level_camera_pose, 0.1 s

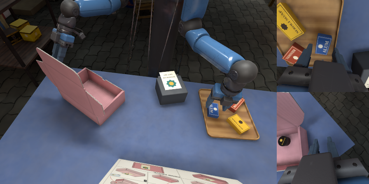R -368 503 610, -37 79 -49, -80 0 60, 26. L 345 584 407, 2 99 11, -97 0 24, 59. Base. Camera 638, 1 77 63, 100 -2 0
R408626403463579451420500560026 L586646352502599511403500524059 B500500500

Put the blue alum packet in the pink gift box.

L586650352503599510403500524059
